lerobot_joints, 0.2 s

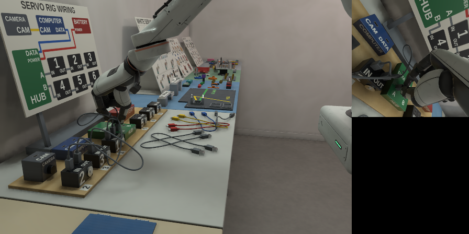R joints -4 39 96 -91 29 60, 772 -61 77, 4 -48 -88, 100 0 4, 0, tips 30 58 175, 31 80 176, 8 53 98, -14 52 85, -30 52 79. Torso joints 584. Base. Camera 396 795 344, 21 -94 -28, -98 -22 1
{"j1.pos": -4.2, "j2.pos": 39.0, "j3.pos": 96.2, "j4.pos": -90.9, "j5.pos": 29.4, "j6.pos": 60.3, "grip.pos": 0, "thumb_x.pos": 30.0, "thumb_y.pos": 58.5, "thumb_z.pos": 175.5, "index_x.pos": 30.9, "index_y.pos": 80.0, "index_z.pos": 176.0, "middle_x.pos": 7.9, "middle_y.pos": 52.5, "middle_z.pos": 97.7, "ring_x.pos": -13.9, "ring_y.pos": 52.3, "ring_z.pos": 85.0, "little_x.pos": -30.0, "little_y.pos": 52.2, "little_z.pos": 79.5, "t1.pos": 584.3, "forward.pos": 0.0, "left.pos": 0.0, "turn_left.pos": 0.0}

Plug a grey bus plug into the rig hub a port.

{"j1.pos": -4.2, "j2.pos": 39.5, "j3.pos": 96.3, "j4.pos": -91.2, "j5.pos": 29.4, "j6.pos": 60.5, "grip.pos": 0, "thumb_x.pos": 32.9, "thumb_y.pos": 76.1, "thumb_z.pos": 168.7, "index_x.pos": 30.0, "index_y.pos": 69.4, "index_z.pos": 172.2, "middle_x.pos": 7.9, "middle_y.pos": 52.6, "middle_z.pos": 97.7, "ring_x.pos": -14.0, "ring_y.pos": 51.5, "ring_z.pos": 85.7, "little_x.pos": -29.1, "little_y.pos": 52.3, "little_z.pos": 79.4, "t1.pos": 583.7, "forward.pos": 0.1, "left.pos": -0.1, "turn_left.pos": 0.0}
